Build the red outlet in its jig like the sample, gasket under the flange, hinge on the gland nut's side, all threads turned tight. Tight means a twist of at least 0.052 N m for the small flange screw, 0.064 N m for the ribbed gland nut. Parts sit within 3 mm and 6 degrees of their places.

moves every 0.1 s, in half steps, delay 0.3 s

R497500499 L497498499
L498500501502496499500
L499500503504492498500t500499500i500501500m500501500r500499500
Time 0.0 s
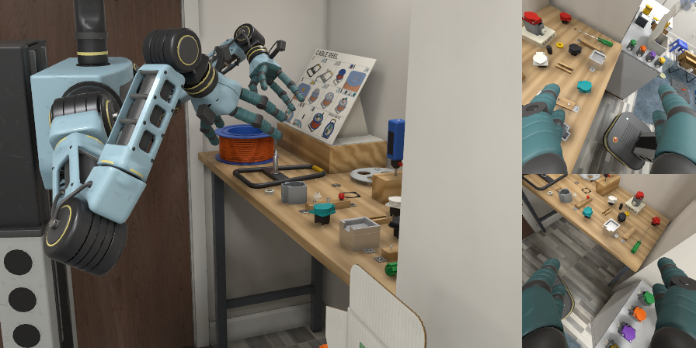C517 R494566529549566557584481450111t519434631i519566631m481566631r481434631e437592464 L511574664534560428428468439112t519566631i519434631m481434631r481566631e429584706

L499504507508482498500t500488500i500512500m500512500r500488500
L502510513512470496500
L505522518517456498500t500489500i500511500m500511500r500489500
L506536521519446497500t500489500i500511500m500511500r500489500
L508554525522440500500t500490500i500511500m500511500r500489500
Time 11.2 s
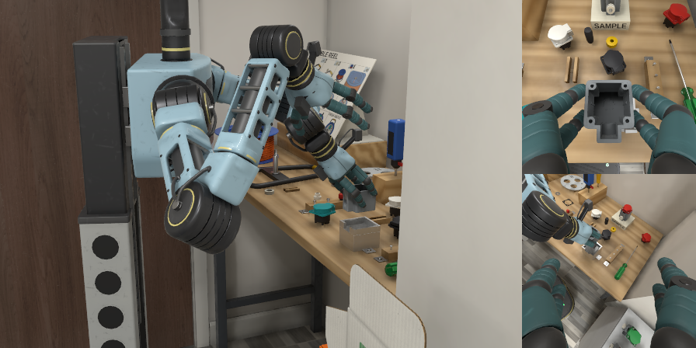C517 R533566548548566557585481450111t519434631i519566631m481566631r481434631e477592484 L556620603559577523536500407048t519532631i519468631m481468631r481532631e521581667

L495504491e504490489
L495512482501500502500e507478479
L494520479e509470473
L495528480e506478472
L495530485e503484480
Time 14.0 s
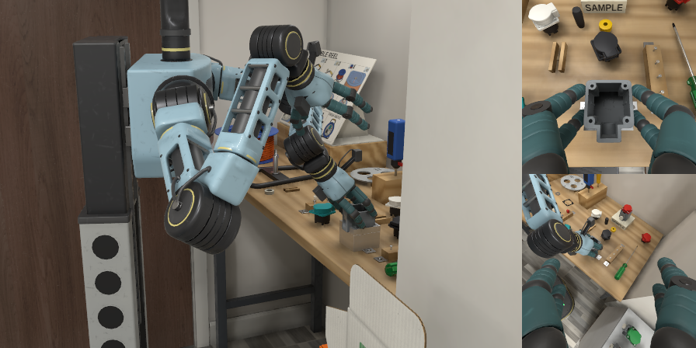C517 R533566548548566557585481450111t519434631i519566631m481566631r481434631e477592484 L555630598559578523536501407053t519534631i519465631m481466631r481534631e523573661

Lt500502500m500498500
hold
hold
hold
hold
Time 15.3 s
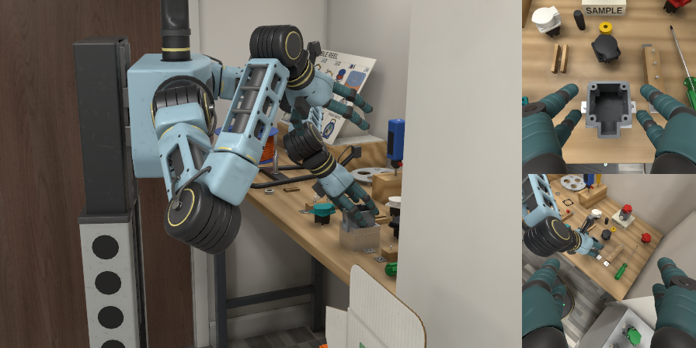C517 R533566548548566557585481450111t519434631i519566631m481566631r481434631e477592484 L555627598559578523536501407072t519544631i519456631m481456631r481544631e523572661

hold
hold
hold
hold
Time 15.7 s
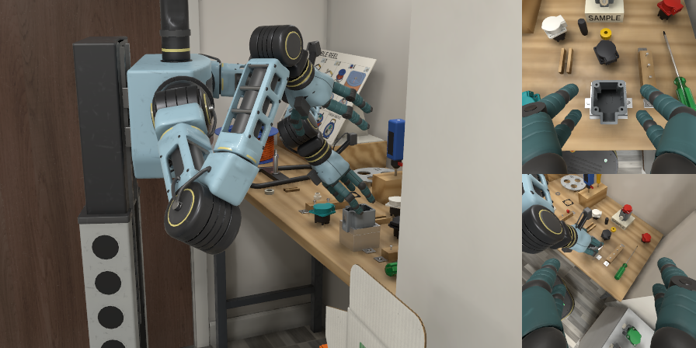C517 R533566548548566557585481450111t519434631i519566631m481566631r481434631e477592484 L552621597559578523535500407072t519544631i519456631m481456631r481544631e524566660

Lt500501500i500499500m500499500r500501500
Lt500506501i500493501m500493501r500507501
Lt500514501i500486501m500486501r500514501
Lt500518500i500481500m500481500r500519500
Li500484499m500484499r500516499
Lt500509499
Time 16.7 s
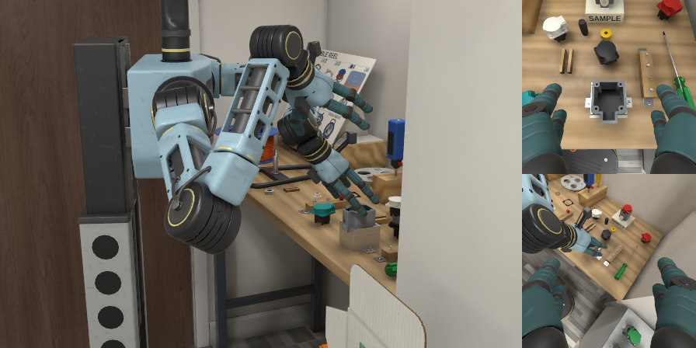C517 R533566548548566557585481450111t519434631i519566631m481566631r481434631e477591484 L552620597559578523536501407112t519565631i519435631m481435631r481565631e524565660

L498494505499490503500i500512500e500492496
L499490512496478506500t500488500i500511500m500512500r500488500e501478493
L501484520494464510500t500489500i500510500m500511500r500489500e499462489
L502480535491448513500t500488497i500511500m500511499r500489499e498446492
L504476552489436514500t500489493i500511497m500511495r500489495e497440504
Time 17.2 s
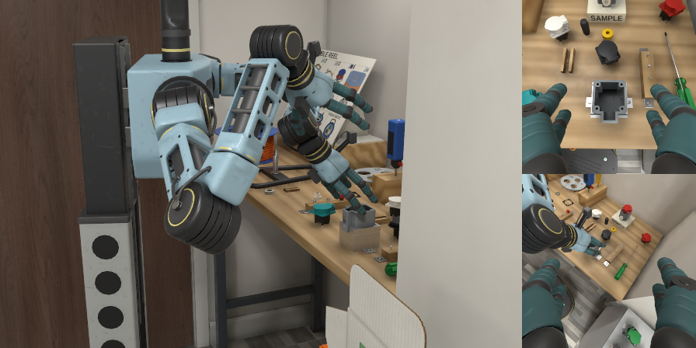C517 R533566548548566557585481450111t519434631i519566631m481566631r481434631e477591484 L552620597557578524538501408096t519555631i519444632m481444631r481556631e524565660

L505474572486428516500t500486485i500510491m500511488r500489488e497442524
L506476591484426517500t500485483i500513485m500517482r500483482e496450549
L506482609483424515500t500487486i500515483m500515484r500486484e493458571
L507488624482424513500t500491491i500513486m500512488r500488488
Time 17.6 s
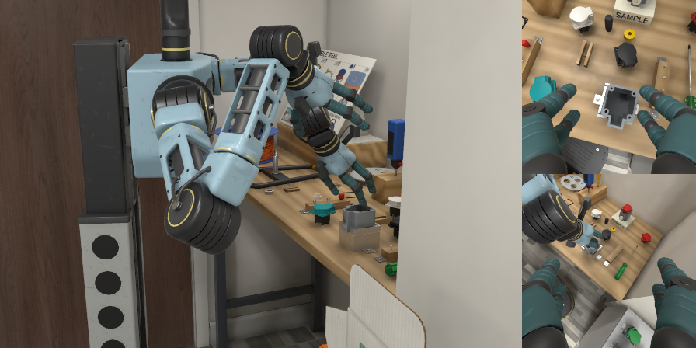C517 R533566548548566557585481450111t519434631i519566631m481566631r481434631e477592484 L552617603544583534561500421070t519542627i519455630m481456629r481544629e524558659

L506494636481424512500t500491496i500510490m500509493r500491493
L506500645479426511500t500494498i500509494m500508496r500492496
L507506651479426508500t500497499i500508497m500507498r500493498
L506512654479428506500t500497500i500503499m500502499r500498499
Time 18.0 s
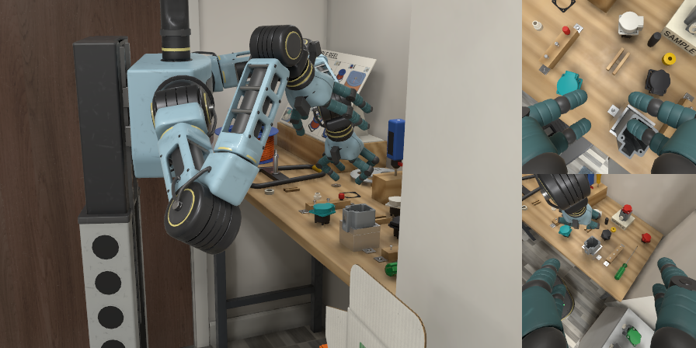C517 R533566548548566557585481450111t519434631i519566631m481566631r481434631e477592484 L553615619523589539587500451039t519526610i519471613m481473612r481528612e523551668

L505518652479428504500t500500499i500502499m500501499r500499499
L504526650479428499500t500497499i500503498m500503498r500497498
L505534648479428497500t500499500i500501500m500501500r500499500
L504542646480428497500t500498499i500503498m500503498r500497498
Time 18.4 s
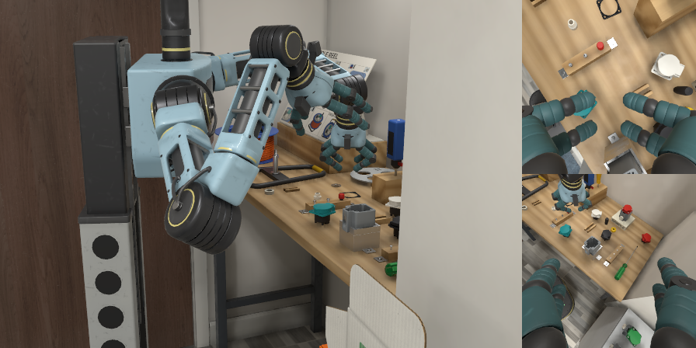C517 R533566548548566557585481450111t519434631i519566631m481566631r481434631e477592485 L554616638506594535598500483027t519521609i519478610m481479610r481521610e518552688

L505548639479428495500t500496498i500506497m500506497r500494497
L503558631480426492500t500500501i500501500m500501500r500499500
L501568618481426489500t500501501
L500578603482426487500i500498502m500497502
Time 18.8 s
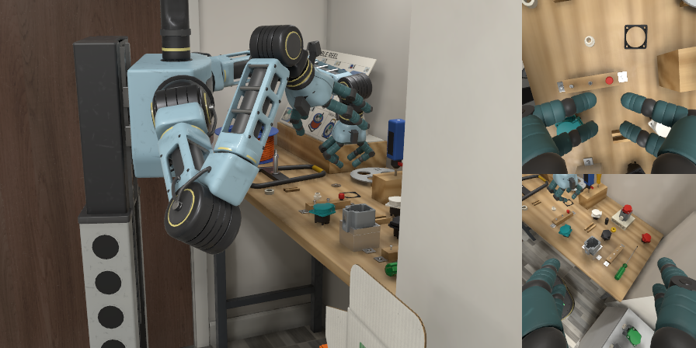C517 R533566549548566557585481450111t519434631i519566631m481566631r481434631e477592485 L555621664494597522597500526022t519519608i519481608m481481608r481519608e508556706

L499584586484428486500
L499586565486430485500m500499501r500501501
L499578547488440486500
L498562528490454489500
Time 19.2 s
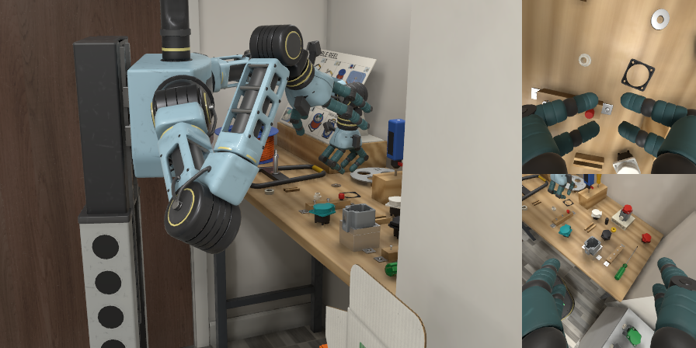C517 R533566549548566557585481450111t519434631i519566631m481566631r481434631e477592485 L555632681493599509579500561021t519519609i519482608m481482608r481518608e497562717

L497540517494470492500
L497522508
hold
hold
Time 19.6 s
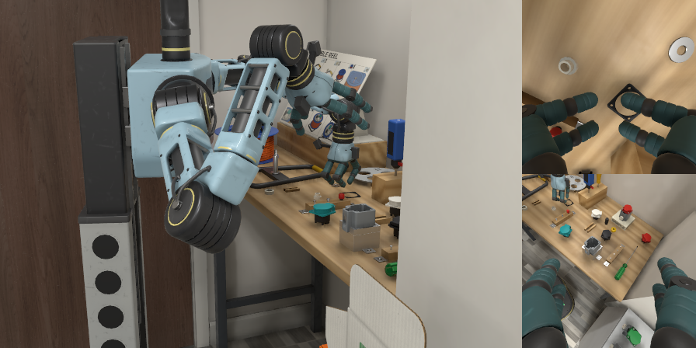C517 R533566549548566557585481450111t519434631i519566631m481566631r481434631e477592484 L555644688498600501557500582022t519519609i519481609m481481609r481519609e491566721

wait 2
L497506499
L496514497
L496524497499498498500
L496530497
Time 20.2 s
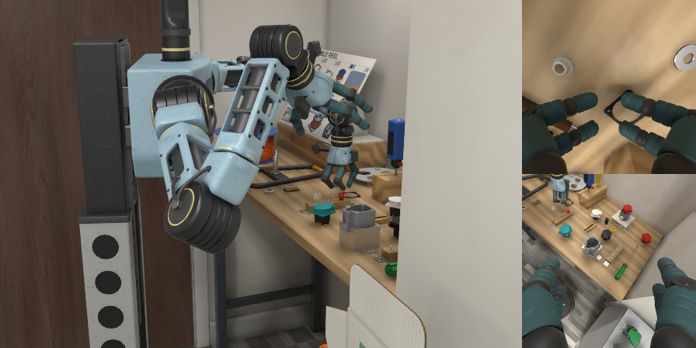C517 R533566549548566557585481450111t519434631i519566631m481566631r481434631e477592484 L555646689499600500553500585022t519519609i519481609m481481609r481519609e490567722

L496530500
L496526500
L497518499
L497512499
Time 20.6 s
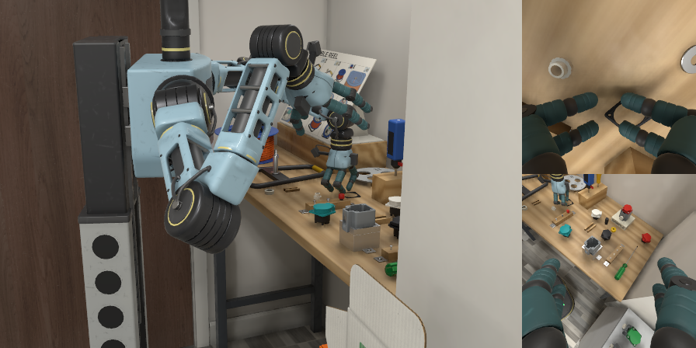C517 R533566549548566557585481450111t519434631i519566631m481566631r481434631e477592484 L555649689500600500552500585022t519519609i519481609m481481609r481519609e490568721

hold
hold
hold
L498504501t500495500i500504500m500505500r500495500
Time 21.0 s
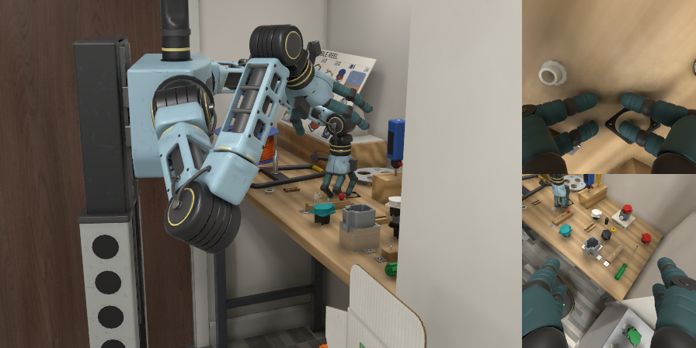C517 R533566549548566557585481450111t519434631i519566631m481566631r481434631e477592484 L555652689500600500552500585022t519519609i519481609m481481609r481519609e491570721

hold
Li500504500
Lt500496501i500504501m500504501r500496501
Lt500496501i500504501m500504501r500496501
Lt500496501i500504501m500504501r500496501
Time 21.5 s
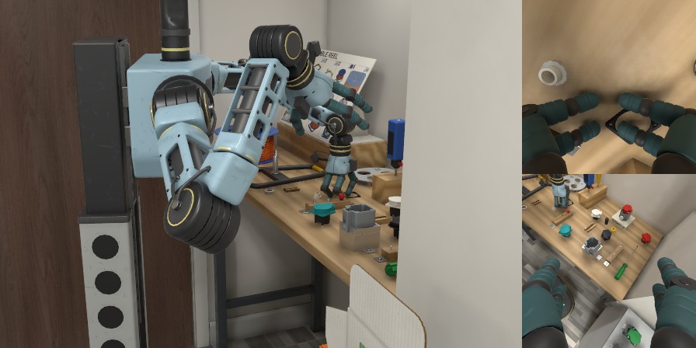C517 R533566549548566557585481450111t519434631i519566631m481566631r481434631e477592484 L555652689500600500552500585016t519516608i519484608m481484608r481516609e491570721

Lt500495500i500504500m500505500r500495500
Lt500495500i500505500m500505500r500495500
Lt500495500m500502500r500495500
Li500504500m500499500r500500501
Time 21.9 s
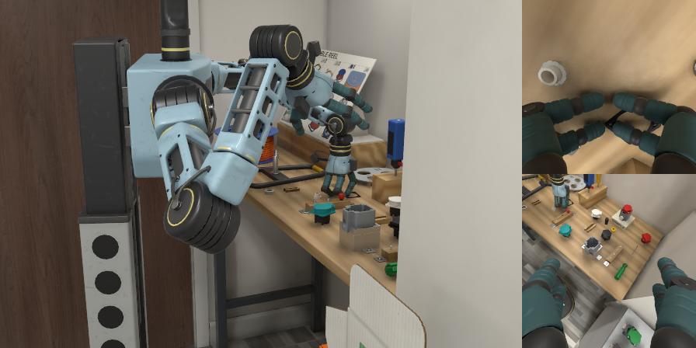C517 R533566549549566557585481450111t519434631i519566631m481566631r481434631e477592484 L555652689500600500552500585006t519511609i519488609m481489609r481511609e491570721

Lt500500499i500501500m500501499r500499499
Lt500499499i500502498m500504498r500497498
Lt500499498i500503497m500505497r500496497
hold
hold
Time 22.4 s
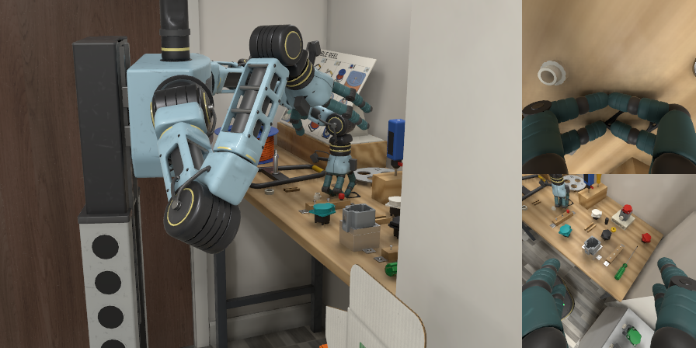C517 R533566549548566557585481450111t519434631i519566631m481566631r481434631e477592484 L555652689501600500552500585000t519506609i519492609m481490609r481510609e491570721

L498498501
L498488501i500502499
L498466501
L499440498500502500500
L497414495502508499500t500499500i500501500m500503499r500497499
L497396486500518500500t500500501
L496392471500530500500t500499500e503466501
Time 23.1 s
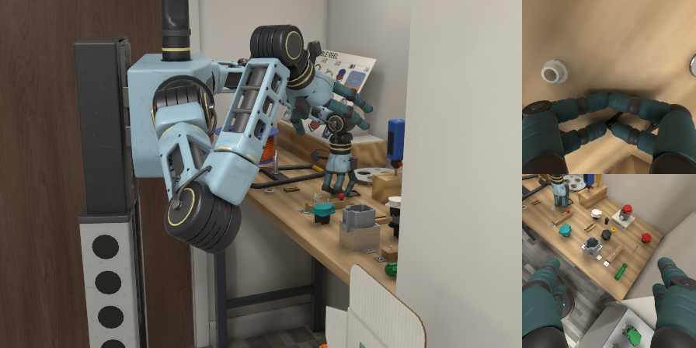C517 R534566549548566557585481450111t519434631i519566631m481566631r481434631e477592484 L555650689500600500552500585000t519506608i519493608m481490609r481510609e490569721

L495398451501544502500i500501499r500497498e512466496
L494410427501554502500t500499499m500503498e526468485
L493424403501558502500
L491438386500558500500
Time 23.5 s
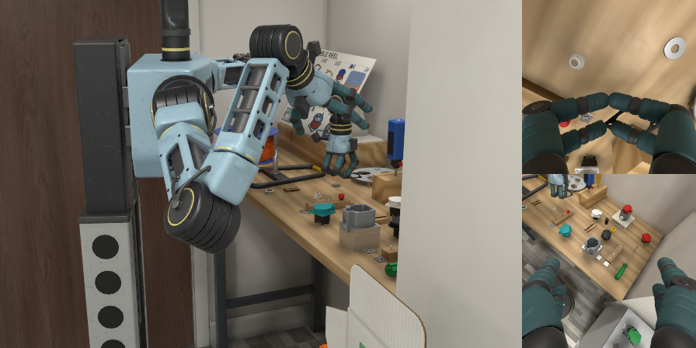C517 R533566549548566557585481450111t519434631i519566631m481566631r481434631e477592484 L555635686501600500560500580000t519506609i519493609m481490609r481510609e489565723

L492452374500556500500
L491462368500554500500
L491472363500552500500
L490480361498548501500e570488431
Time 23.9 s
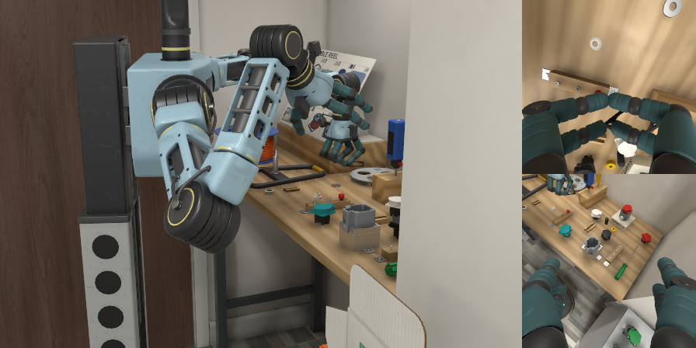C517 R533566549548566557584481450111t519434631i519566631m481566631r481434631e477592485 L554623672500600500581499558000t519506608i519493608m481490609r481510609e493561720

L490484361498548501500e568488425
L490490364498546501500
L490494364498548501500
L490500364497550499500
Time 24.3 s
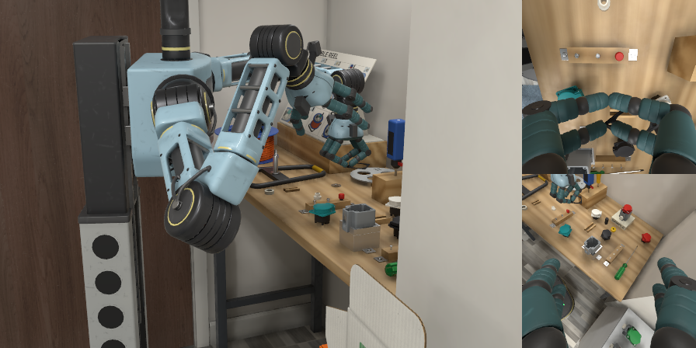C517 R533566549548566557584481450111t519434631i519566631m481566631r481434631e477592485 L553619651500600500594500534000t519506608i519493608m481490609r481510609e504559711

L490506364497552499500
L490514370499556498500
L491520379499560498500
L493524398499560498500
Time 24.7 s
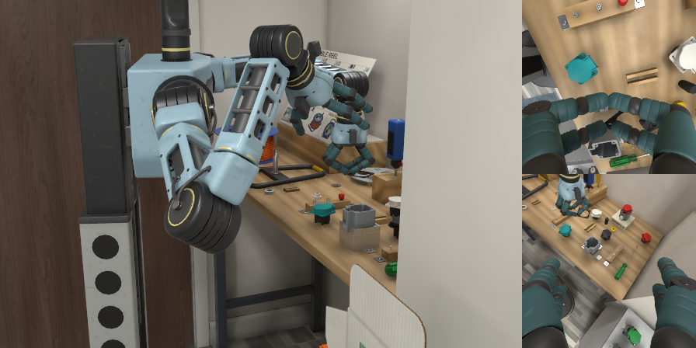C517 R533566549548566557584481450111t519434631i519566631m481566631r481434631e477592484 L552618630500600500600500509000t519506608i519493608m481490609r481510609e514558698

L493526420497558499500
L496524448497546499500
L496518471497534499500
L497512486
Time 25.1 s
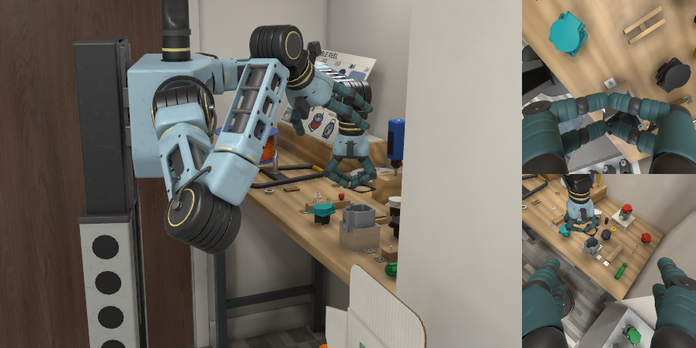C517 R533566548548566557584481450111t519434631i519566631m481566631r481434631e477592484 L552621611500600500598500478000t519506608i519493608m481490609r481510609e521560683

hold
L497502499500504500500
hold
hold
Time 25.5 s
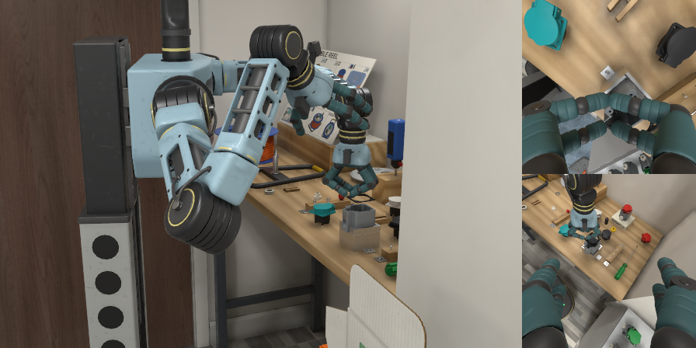C517 R533566548548566557585481450111t519434631i519566631m481566631r481434631e477592484 L551624606500600500592500461000t519506608i519493608m481490609r481510609e522561677

L499498503
L499500503
L499504503
L499512503
L497520504
L497526504
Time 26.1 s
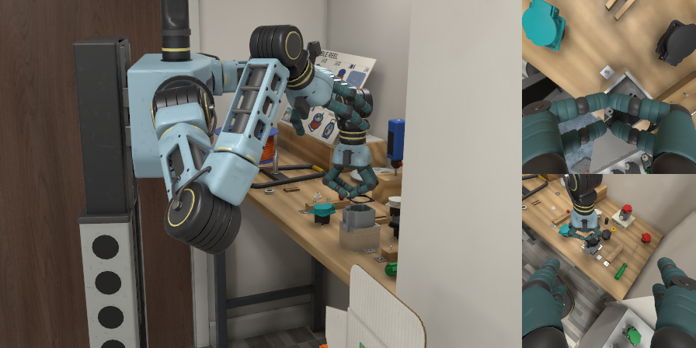C517 R533566548548566557585481450111t519434631i519566631m481566631r481434631e477592484 L551624606500600500592500460000t519506608i519493608m481490609r481510609e522562676

L497524504
L499518503
Lt500503500i500498500m500500499r500500499
Lt500509501i500492501m500495500r500505500
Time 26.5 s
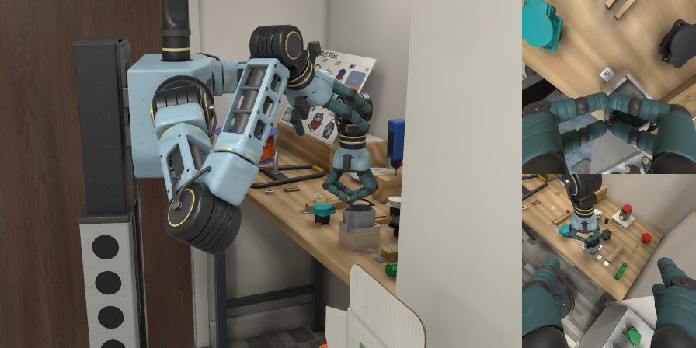C517 R533566548548566557585481450111t519434631i519566631m481566631r481434631e477592484 L551627606500600500592500460000t519506608i519493608m481490609r481510609e522563676

Lt500511501i500489501m500491500r500509500
Lt500510501
Lt500506500i500494500
hold
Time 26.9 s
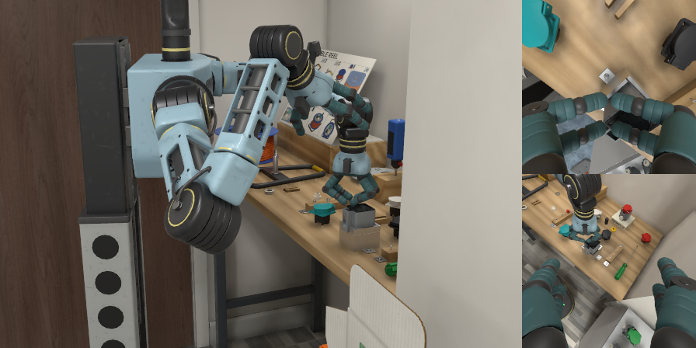C517 R533566548548566557585481450111t519434631i519566631m481566631r481434631e477592484 L552629606500600500592500460006t519511609i519489609m481488609r481512609e522564676

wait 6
L498500501500498500500
L499502503
Lt500495500i500505500m500505500r500495500
hold
Lt500495500i500505500m500505500r500495500
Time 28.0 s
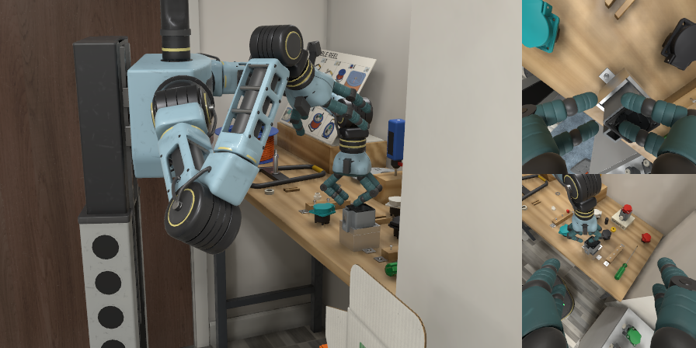C517 R533566548548566557585481450111t519434631i519566631m481566631r481434631e477592484 L552629606500600500592500460022t519519609i519481609m481481609r481519609e522564676

Lt500495500i500505500m500505500r500495500
Lt500495500i500505500m500505500r500495500
Lt500495500i500505500m500505500r500495500
Lt500495500i500505500m500500499r500495500
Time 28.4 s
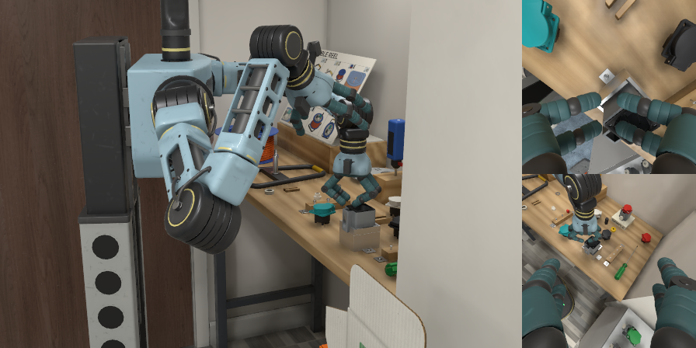C517 R533566548548566557585481450111t519434631i519566631m481566631r481434631e477592484 L552630606500600500592500461013t519515609i519485609m481485609r481515609e522564676

Lt500495500i500505500r500495500
Lt500495500i500505500r500500499
Lt500500499i500501499m500504498r500498498
Li500501498m500506498
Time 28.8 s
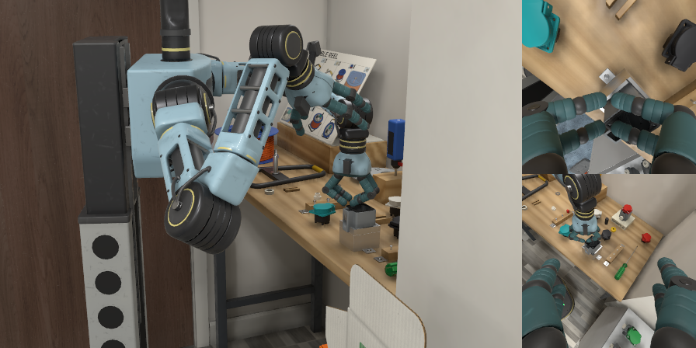C517 R533566548548566557585481450111t519434631i519566631m481566631r481434631e477592484 L552629606500600500592500461002t519509609i519491609m481488610r481510610e522564676

Lt500501498m500505498
Lt500499499i500502498m500505497r500496498
Lt500498499i500502498m500506497r500495497
hold
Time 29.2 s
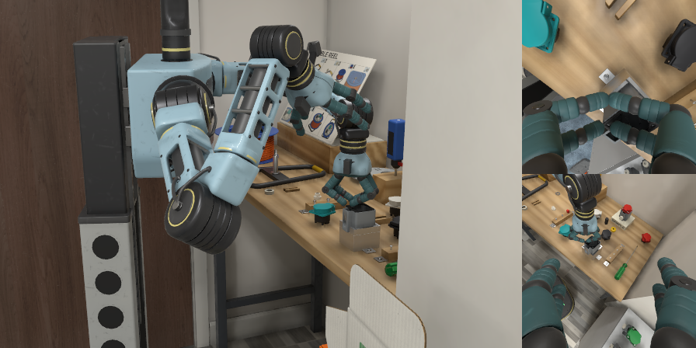C517 R533566548548566557585481450111t519434631i519566631m481566631r481434631e477592484 L552630606500600500592500461000t519507609i519493609m481488610r481509609e522564676

Lt500500499i500500499m500504498r500497498
L500498500t500501500
L500496500t500501500
L498496501t500499499i500502499m500504497r500498498
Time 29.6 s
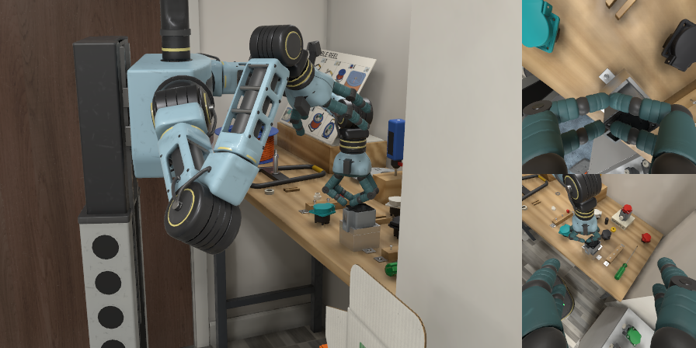C517 R533566548548566557585481450111t519434631i519566631m481566631r481434631e477592484 L552629606500600500592500461000t519506608i519493608m481489610r481509609e522564676

Lt500498499m500505497r500497498
L496498502
L496500502
Lt500502501i500498500m500502498r500500499
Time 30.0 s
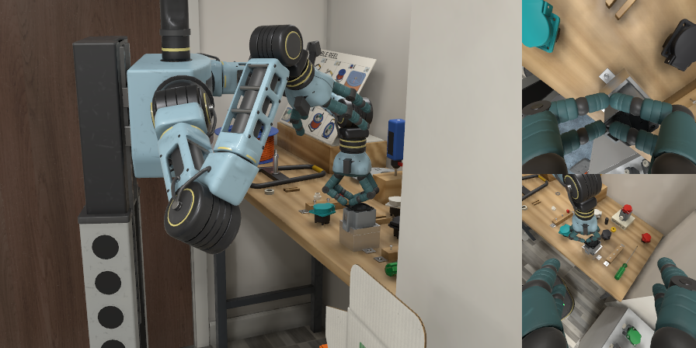C517 R533566548548566557585481450111t519434631i519566631m481566631r481434631e477592484 L552629606500600500592500461000t519507608i519493608m481489610r481508609e522564676

Lt500508501i500492501m500496499r500506500
Lt500511501i500488501m500492500r500510500
Lt500510501m500491501r500510501
Li500493501
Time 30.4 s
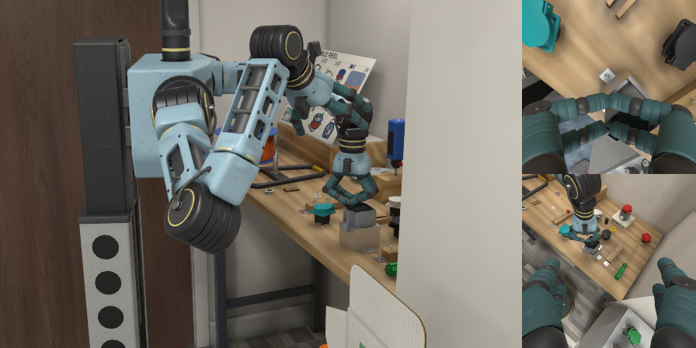C517 R533566548548566557585481450111t519434631i519566631m481566631r481434631e477592484 L551629606500600500592500461000t519507608i519493608m481489609r481508609e522564676

Lm500497500
hold
hold
hold
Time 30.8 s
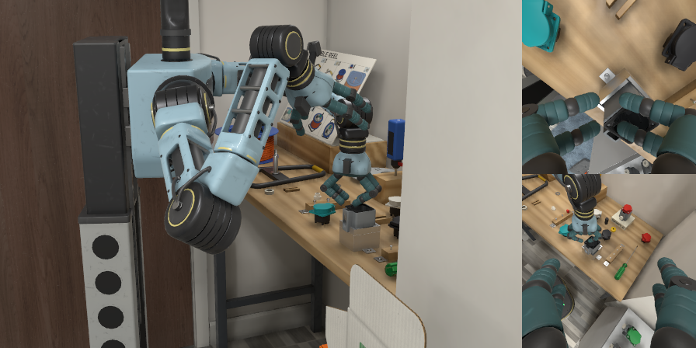C517 R533566548548566557585481450111t519434631i519566631m481566631r481434631e477592484 L551629606500600500592500461020t519518609i519482609m481482609r481518609e522564676

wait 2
L496498502502498499500
L496500502502496499500
L496500500500494500500
L496500500499494498500
L496500500499494498500
L496500502
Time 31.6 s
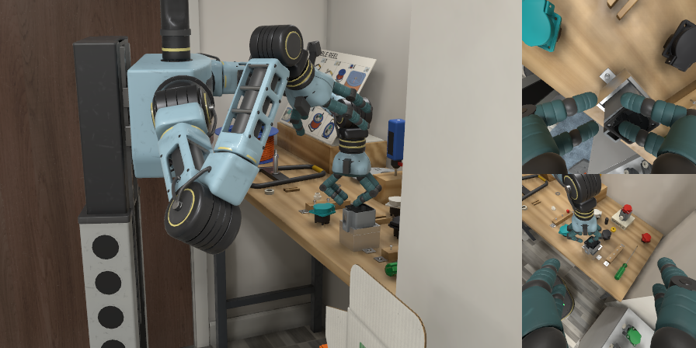C517 R533566548548566557585481450111t519434631i519566631m481566631r481434631e477592484 L551629606500600500592500462022t519519609i519481609m481481609r481519609e522564676

L496500502500498500500
Lt500495500i500505500m500505500r500495500
hold
Lt500495500i500505500m500505500r500495500
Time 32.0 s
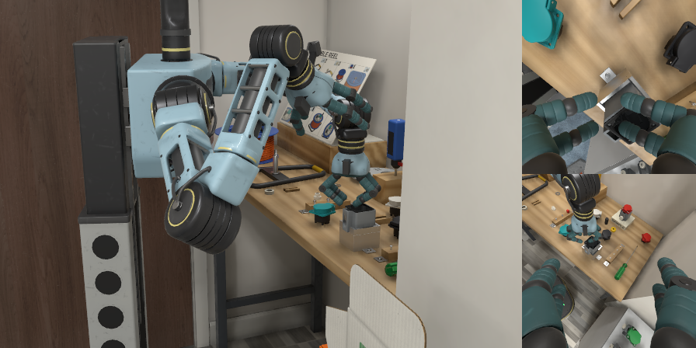C517 R533566548548566557585481450111t519434631i519566631m481566631r481434631e477592484 L551629606501600500593500464022t519519609i519481609m481481609r481519609e522564676

Lt500495500i500505500m500505500r500495500
Lt500495500i500505500m500505500r500495500
Lt500495500i500505500m500505500r500495500
Lt500495500i500505500m500505500r500495500
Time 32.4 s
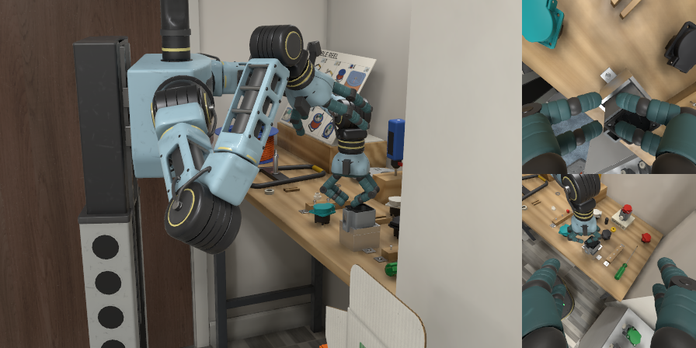C517 R533566548548566557585481450111t519434631i519566631m481566631r481434631e477592484 L551630606500600500593500464013t519514609i519485609m481485609r481515609e522564676

Lt500495500i500505500m500501500r500499500
L499500503t500496500i500505500m500500499
Lt500500499i500501499m500503498r500497498
Lt500500498i500501498r500496497
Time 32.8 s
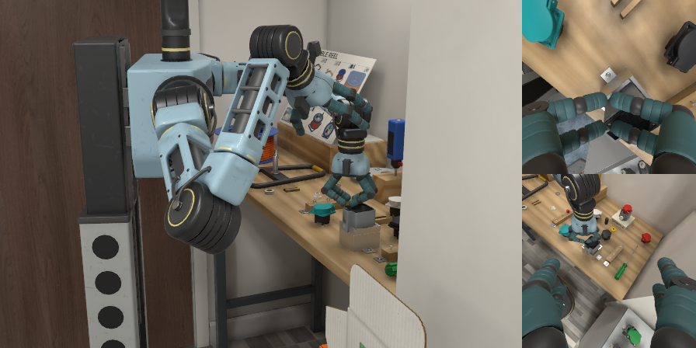C517 R533566548548566557585481450111t519434631i519566631m481566631r481434631e477592484 L551629606500600500593500464000t519508609i519491609m481489610r481511610e522564676

Lm500504498
Lt500499499i500502498m500505498r500495497
Li500501499m500504498r500496498
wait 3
L498498501r500496497
L499496503500502500500
L499494503500504500500
L502496504500506500500
L502498504500506500500
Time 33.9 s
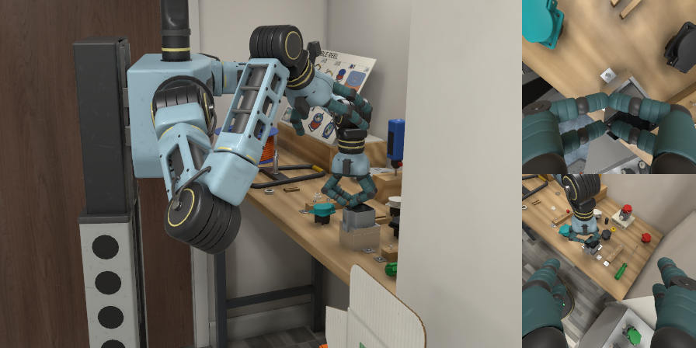C517 R533566548548566557585481450111t519434631i519566631m481566631r481434631e477592484 L551629606500600500593500464000t519506608i519493608m481489610r481511610e522564676

hold
L499500503500504500500r500498499
Lt500502500i500498500m500498500r500502500
Lt500508501i500492501m500493501r500508501
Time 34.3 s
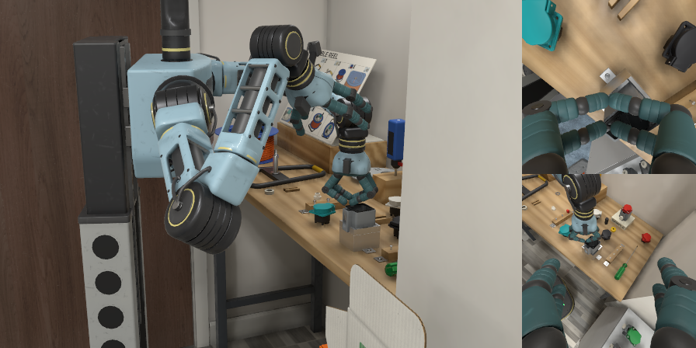C517 R533566548548566557585481450111t519434631i519566631m481566631r481434631e477592484 L551629606500600500593500463000t519506608i519493608m481490609r481510609e522564676

Lt500511501i500489501m500489501r500511502
Lt500510500r500510501
Li500494500
Lt500503500
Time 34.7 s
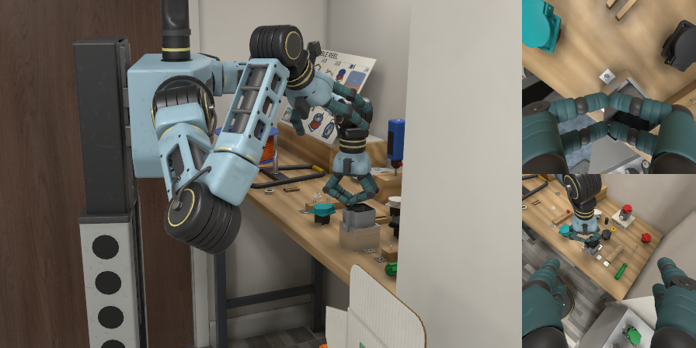C517 R533566548548566557585481450111t519434631i519566631m481566631r481434631e477592484 L551629606500600500592500461002t519509609i519491608m481490608r481509608e522564676

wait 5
L498500501500498500500
L496500500500496500500
L495500498500494500500
L493500499500492500500
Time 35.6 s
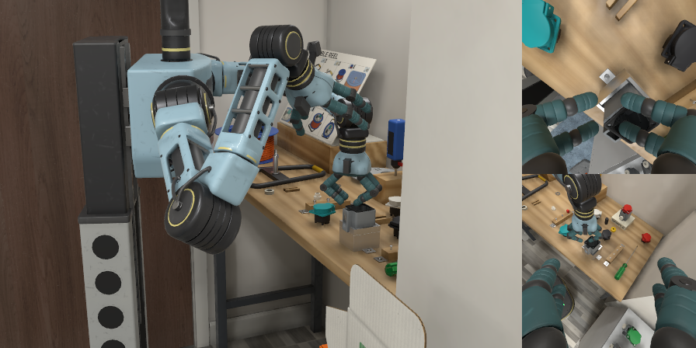C517 R533566548548566557585481450111t519434631i519566631m481566631r481434631e477592484 L551629606500600500592500461022t519519609i519481609m481481609r481519609e522564676

L495498498499492498500
L495498498499492498500
L496498500
hold
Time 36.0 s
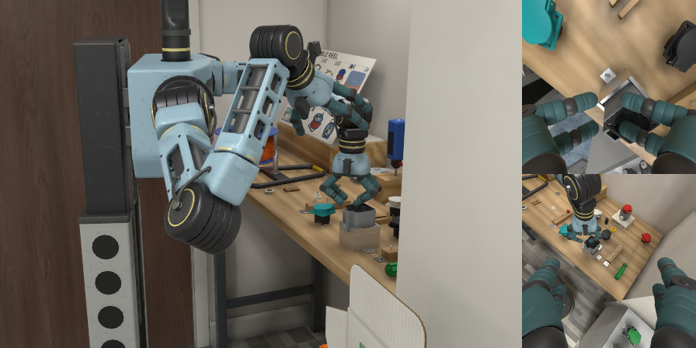C517 R533566548548566557585481450111t519434631i519566631m481566631r481434631e477592484 L551629606500600500593500463022t519519609i519481609m481481609r481519609e522564676

hold
Lt500495500i500505500m500505500r500495500
hold
Lt500495500i500505500m500505500r500495500
Lt500495500i500505500m500505500r500495500
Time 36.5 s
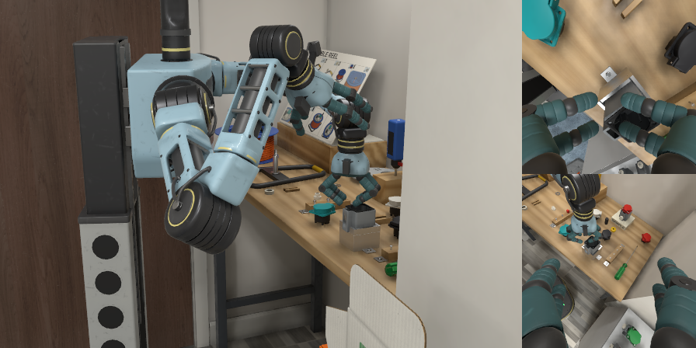C517 R533566548548566557585481450111t519434631i519566631m481566631r481434631e477592484 L551629605500600500594500466022t519519609i519481609m481481609r481519609e522564676

Lt500495500i500505500m500505500r500495500
Lt500495500i500505500m500505500r500495500
Lt500495500i500505500m500505500r500495500
Lt500495500i500505500m500505500r500495500
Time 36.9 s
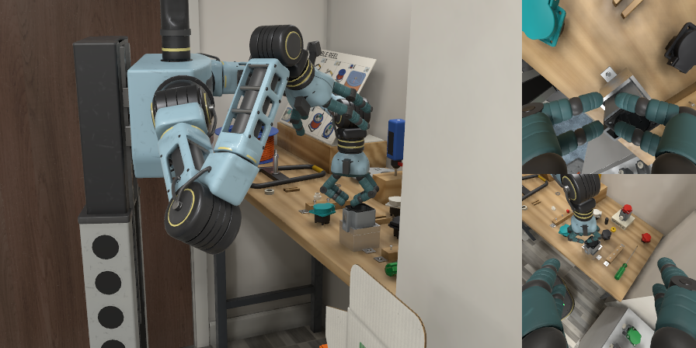C517 R533566548548566557585481450111t519434631i519566631m481566631r481434631e477592484 L551629605500600500594500466009t519512609i519487609m481487609r481513609e522564676

Lt500496500i500505500m500500499r500500499
Lt500500499i500501499m500502498r500498498
Lt500500498i500501498m500503497r500497497
Lm500503498r500497498
